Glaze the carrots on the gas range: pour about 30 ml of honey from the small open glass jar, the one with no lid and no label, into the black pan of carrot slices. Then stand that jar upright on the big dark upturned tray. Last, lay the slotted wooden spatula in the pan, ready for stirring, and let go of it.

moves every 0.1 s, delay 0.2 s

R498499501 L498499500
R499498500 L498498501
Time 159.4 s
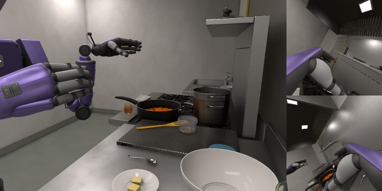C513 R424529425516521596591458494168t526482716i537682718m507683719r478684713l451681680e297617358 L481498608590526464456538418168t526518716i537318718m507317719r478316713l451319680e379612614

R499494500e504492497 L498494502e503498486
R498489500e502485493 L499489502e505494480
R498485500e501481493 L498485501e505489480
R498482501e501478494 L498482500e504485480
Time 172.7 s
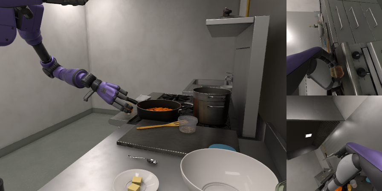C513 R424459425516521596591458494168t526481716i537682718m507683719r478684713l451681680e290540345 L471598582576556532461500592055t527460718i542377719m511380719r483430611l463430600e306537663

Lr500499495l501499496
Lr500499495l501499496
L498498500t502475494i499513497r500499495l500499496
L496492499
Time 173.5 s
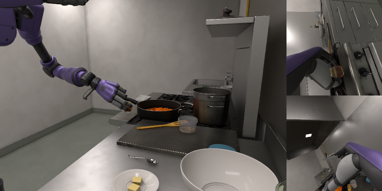C513 R424459425516521597591458494168t526481716i537682718m507683719r478684713l451681680e290540345 L469591581576556532461501592055t527460718i542378719m511380719r483428600l462428590e306534666

L493452497r500497499e523491507
L503454493
L517459490
L532474487
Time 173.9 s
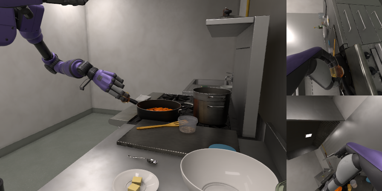C513 R424459426516521597591458494168t526481716i537682718m507683719r478684713l451681680e290540345 L467572579576556531462501592055t527460718i542378719m511380719r483425598l461427589e310527672

L543489486
L547498486
L547500485
L545501485
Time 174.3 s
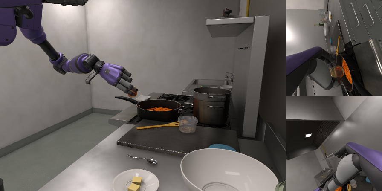C513 R425460425516521596591458494168t526481716i537682718m507683719r478684713l451681680e289540344 L485566573575557535459498591055t527460718i542378719m511380719r483425598l461427589e331530665

L543501486
L539502487
L534501489
L527500491
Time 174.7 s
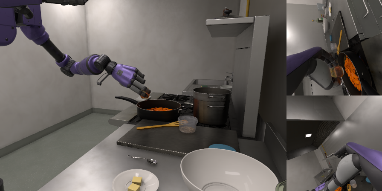C513 R424459425516521596591458494168t526481716i537682718m507683719r478684713l451681680e289540344 L505568567574557535458498591055t527460718i542378719m511380719r483425598l461427589e349533655

L520500493
L514500495
L510500497
L504500498
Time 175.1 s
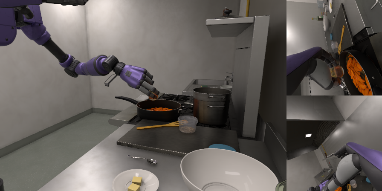C513 R424459425516521596591458494168t526481716i537682718m507683719r478684713l451681680e290540344 L516569563575556534459499591055t527460718i542378719m511380719r483425598l461427589e357533650

hold
hold
hold
L498498500497501500500e507504490
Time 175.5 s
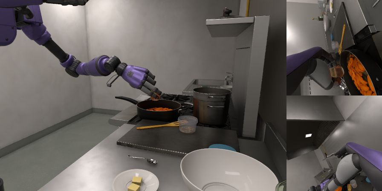C513 R424459425516521597591458494168t526481716i537682718m507683719r478684713l451681680e290540345 L517569563576556533461500592055t527460718i542378719m511380719r483425598l461427589e357533650

L499498500494500501500e506504491
L499499500490500502500
L499498501488500502500
L498499501486500503500
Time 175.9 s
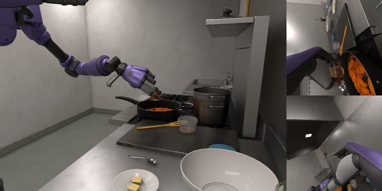C513 R424459425516521597591458494168t526481716i537682718m507683719r478684713l451681680e290540345 L517569562575560527461508592055t527460718i542378719m511380719r483425598l461427589e356533651

L498499501483500503500
L499497502482500503500
L498498502482500503500
L499498503483499503500
